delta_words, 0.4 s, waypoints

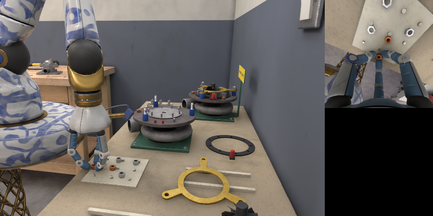R -164 297 537, 0 100 1, -20 1 -98, 16, tips 0 -16 146, 14 8 147, -14 8 147. Base. Camera 317, 0 28 96, 100 -1 0

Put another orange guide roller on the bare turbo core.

R right 0 close 16t500505500i495498499m504498499 B500500500
